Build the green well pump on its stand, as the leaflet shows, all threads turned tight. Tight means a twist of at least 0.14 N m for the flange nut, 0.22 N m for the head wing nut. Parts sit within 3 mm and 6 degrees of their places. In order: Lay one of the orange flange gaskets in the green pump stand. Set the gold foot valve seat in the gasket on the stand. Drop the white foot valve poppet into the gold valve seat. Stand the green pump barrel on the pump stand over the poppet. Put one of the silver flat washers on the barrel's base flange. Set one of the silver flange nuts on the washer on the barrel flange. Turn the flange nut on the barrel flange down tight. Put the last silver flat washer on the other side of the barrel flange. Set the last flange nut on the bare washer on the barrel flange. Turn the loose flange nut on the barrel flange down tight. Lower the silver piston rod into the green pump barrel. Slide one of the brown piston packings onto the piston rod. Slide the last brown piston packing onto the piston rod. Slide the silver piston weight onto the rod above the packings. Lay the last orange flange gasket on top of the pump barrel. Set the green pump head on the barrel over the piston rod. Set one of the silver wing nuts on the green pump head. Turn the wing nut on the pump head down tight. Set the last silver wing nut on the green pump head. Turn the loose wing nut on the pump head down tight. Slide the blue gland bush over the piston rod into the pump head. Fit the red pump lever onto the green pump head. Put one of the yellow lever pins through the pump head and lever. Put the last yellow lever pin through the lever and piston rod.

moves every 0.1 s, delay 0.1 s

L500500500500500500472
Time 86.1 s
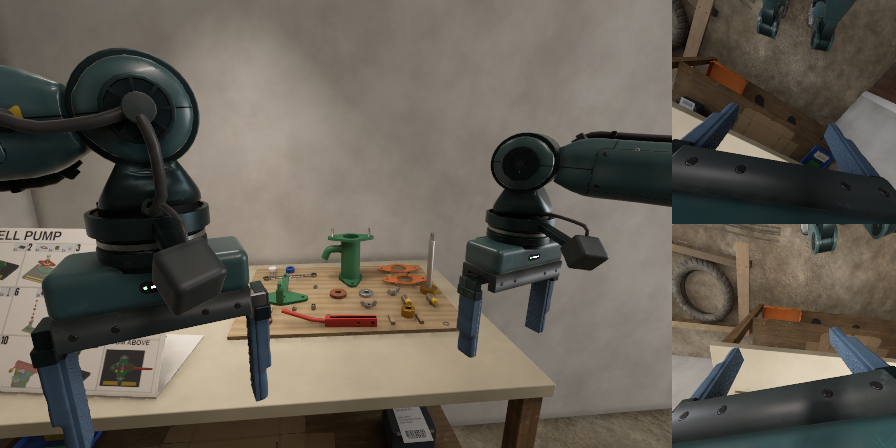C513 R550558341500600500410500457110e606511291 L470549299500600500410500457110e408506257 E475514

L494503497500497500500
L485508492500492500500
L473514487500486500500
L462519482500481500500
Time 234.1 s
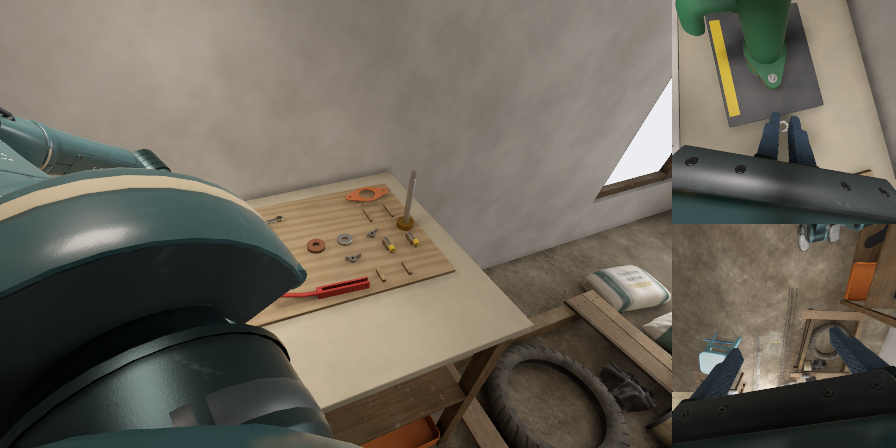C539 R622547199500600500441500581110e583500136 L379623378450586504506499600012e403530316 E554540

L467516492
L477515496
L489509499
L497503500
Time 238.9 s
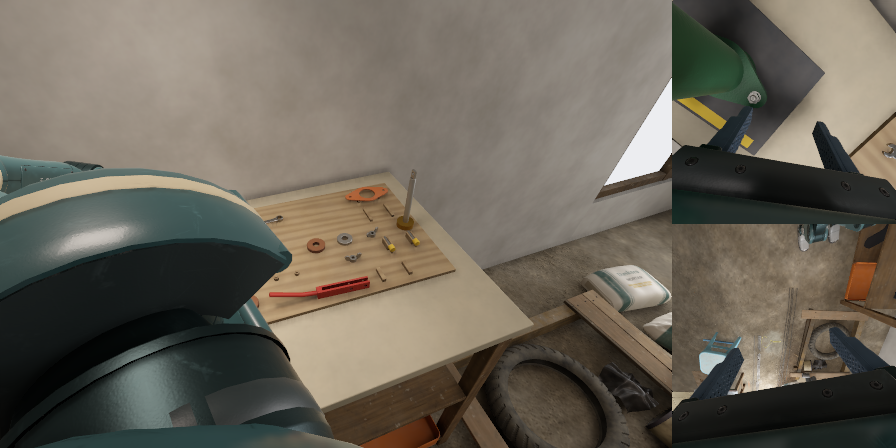C539 R622547199500600500441500581110e583500136 L379630381488598513573499569086e399539310 E554540

L514501503490526493500
L512500503490525495500
L508500501493517497500
hold
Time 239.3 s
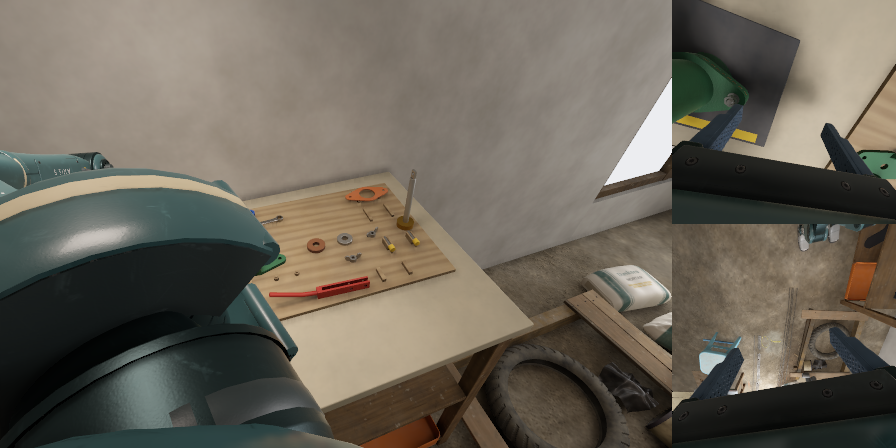C539 R622547199500600500441500581110e583500136 L384631382500600501592499539100e403543316 E554540

hold
hold
hold
hold
L499500500
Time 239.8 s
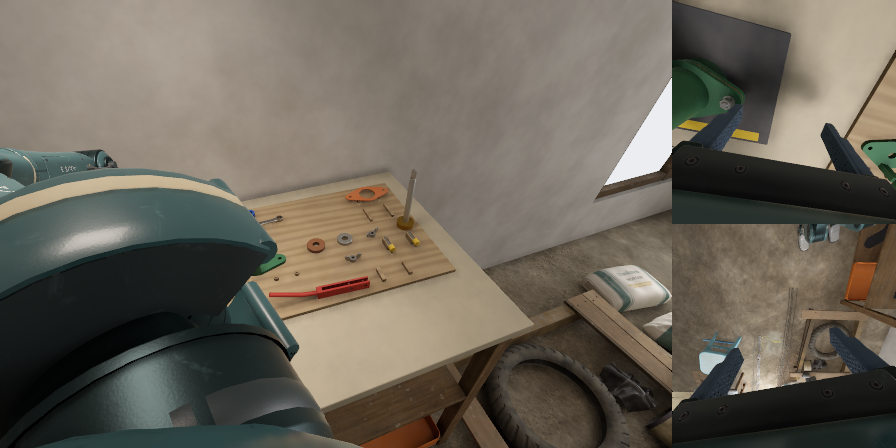C539 R622547199500600500441500581110e583500136 L385631382501600500593499537100e403543316 E554540

hold
hold
hold
L498509498
L497517496e501512500
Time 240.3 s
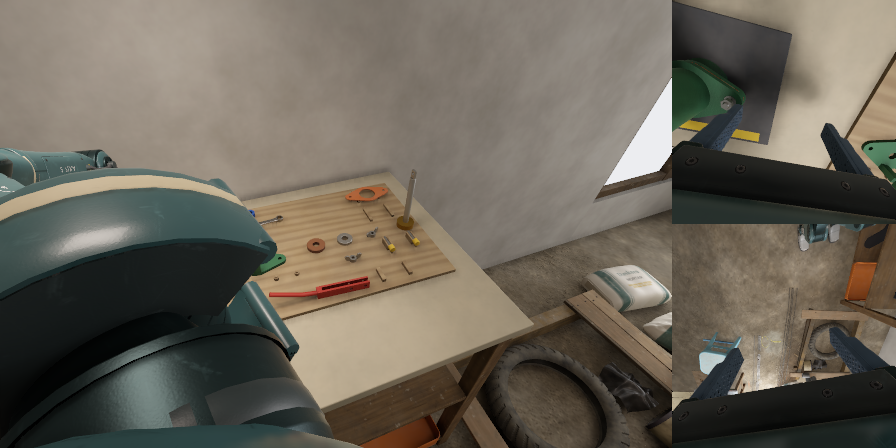C539 R622547199500600500441500581110e583500136 L384631382500600500593499537100e403544316 E554540

L497514494
L497505491
L496500490
L496499492
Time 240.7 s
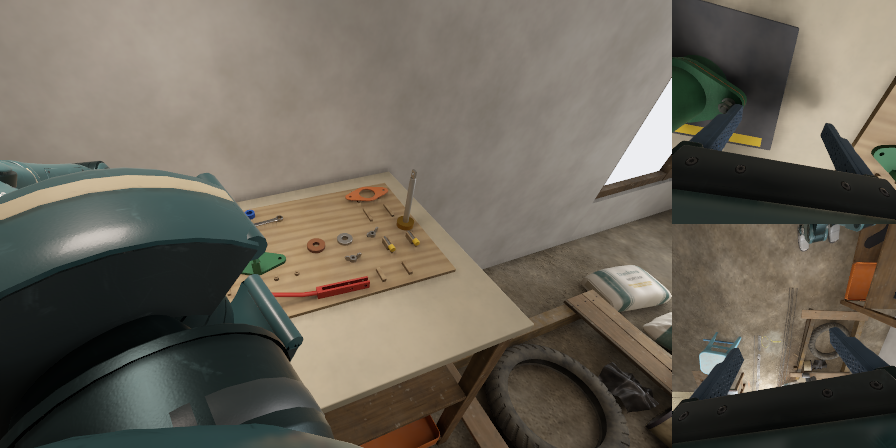C539 R622547199500600500441500581110e583500135 L383635379501600501593499537100e402546314 E554540

L492500492
L488500493
L486500497
L487500503
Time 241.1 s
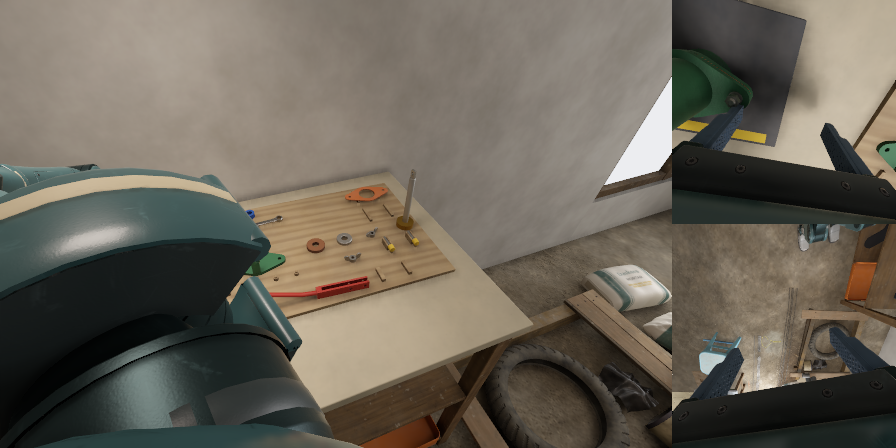C539 R622547199500600500441500581110e583500136 L381636376501600500593499537100e401546313 E554540

L489500513
L492500521
L497499519
L502499513
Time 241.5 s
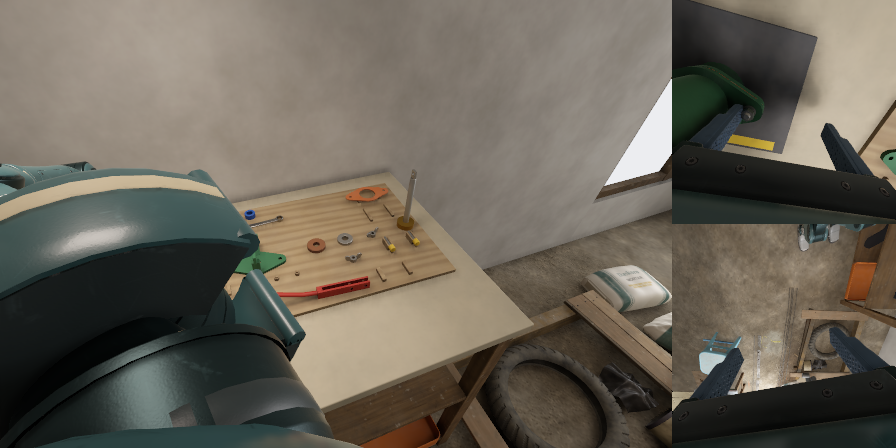C539 R622547199500600500441500581110e583500136 L376636380501600500593500538101e405550319 E554540

L509499510
L513499507
L516499505
L516499499
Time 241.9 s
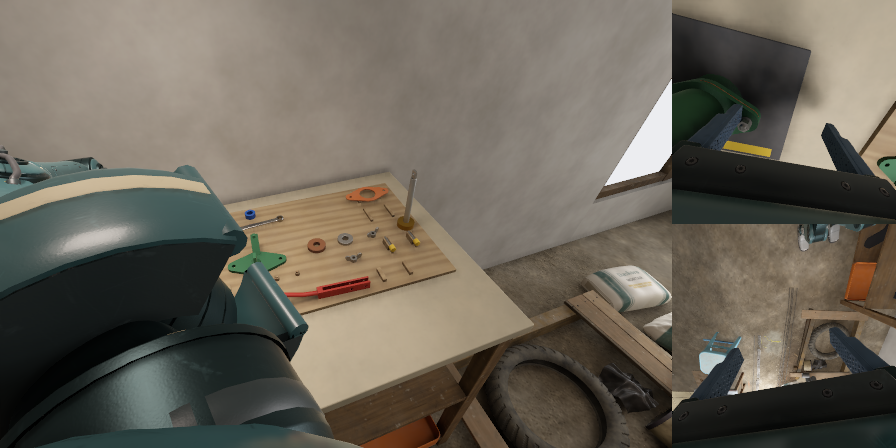C539 R623546199501600500441500581110e584500135 L379636384500600501593500536100e407549320 E554540

L510499488
L508499481
L503499482
L498500487
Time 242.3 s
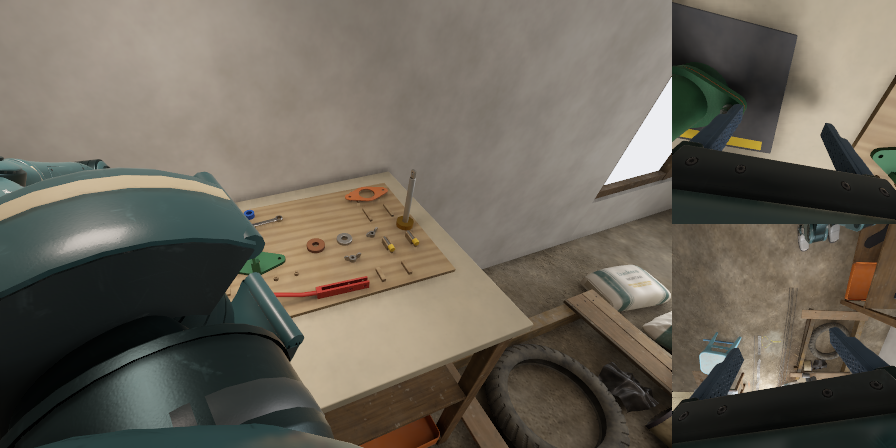C539 R622547199500600500441500581110e583500136 L383635379500600501593499536100e402545315 E554540

L491500491
L487501493
L485501497
L488500503
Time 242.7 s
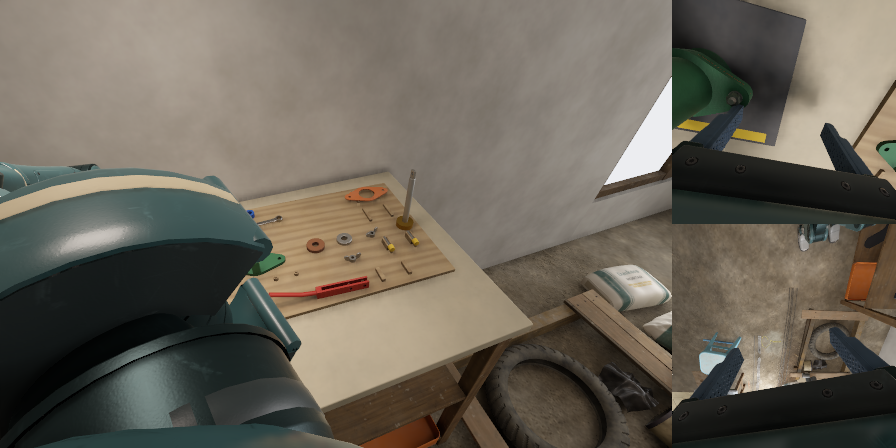C539 R622547199500600500441500581110e583500136 L381635376501600500593499537100e401545313 E554540

L489500514
L492500521
L497499519
L502499513
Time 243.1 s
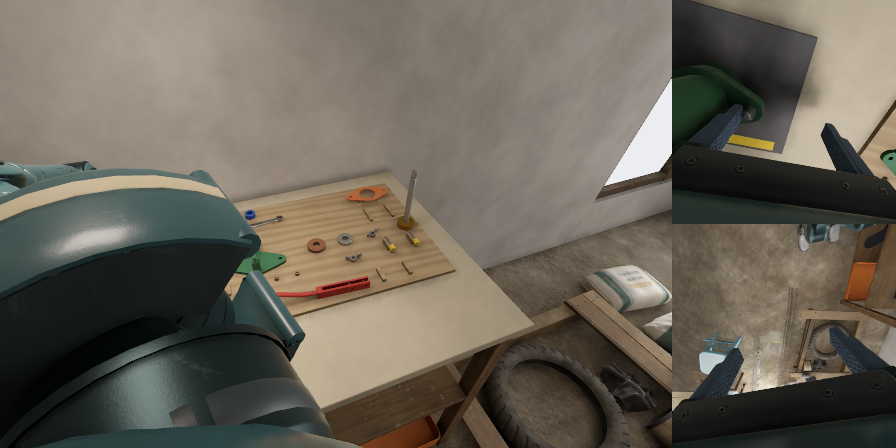C539 R622547199500600500441500581110e583500136 L376636380501600500593500538101e405549319 E554540

L508499509
L513499507
L515499505
L515499500
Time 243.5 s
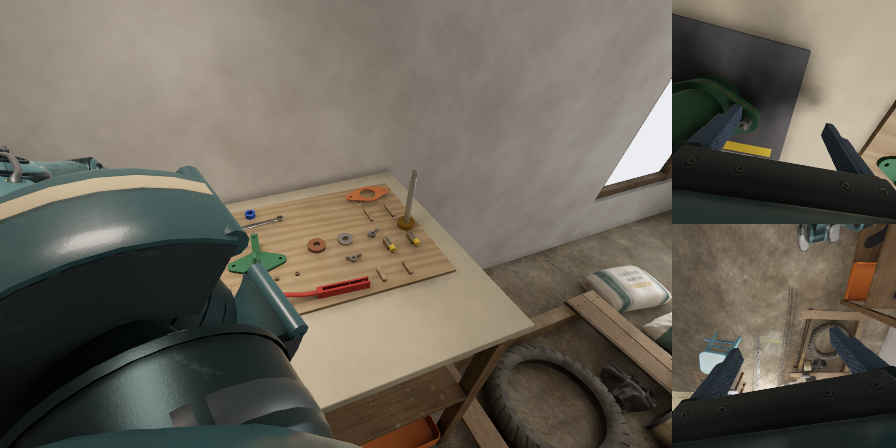C539 R623546199501600500441500581110e584500135 L379636384500600501593500536100e407549321 E554540

hold
L502499497
hold
hold
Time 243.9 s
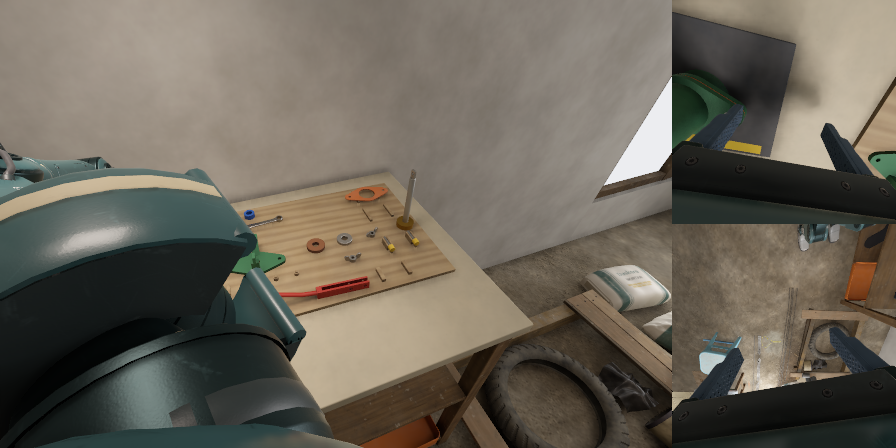C539 R622547199500600500441500581110e583500135 L381635383501600501593499536100e405548320 E554540

hold
hold
L500500496
L501500494e496499494
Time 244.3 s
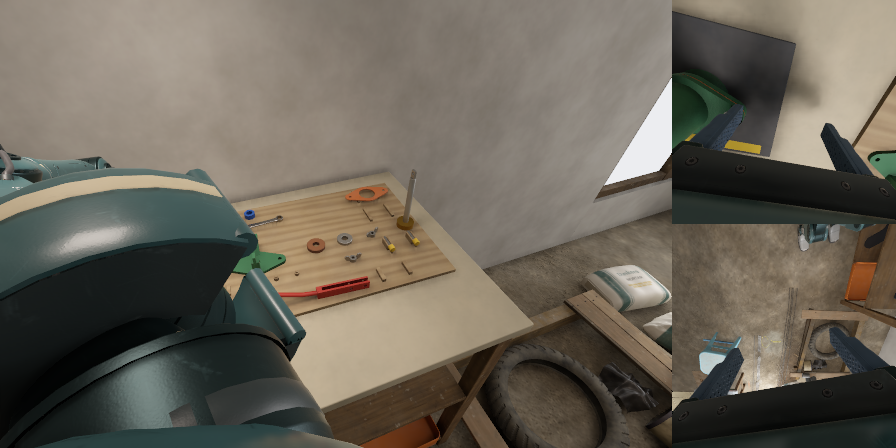C539 R622547199500600500441500581110e583500135 L381635383501600501593499537100e405548319 E554540

L501500492e494501492
L501500493e495500492
L500500493e496497494
L500500493
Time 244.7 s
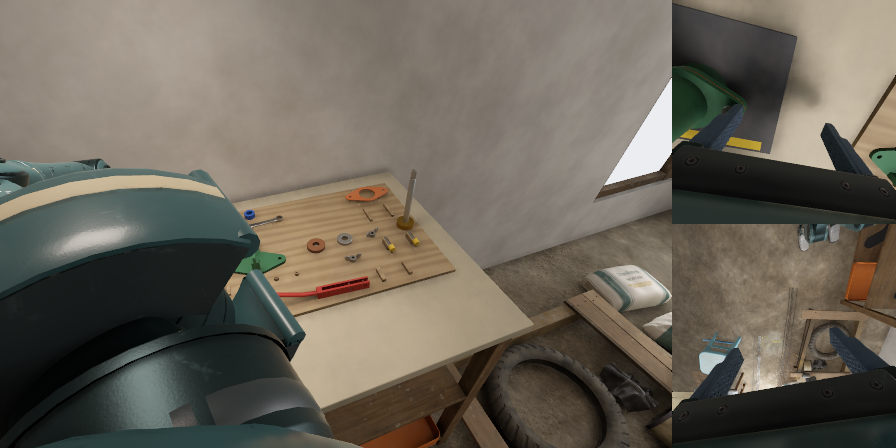C539 R622547199500600500441500581110e583500135 L382636381501600501593499537100e403547316 E554540

L501500492
L500500492
L498500492
L496500492
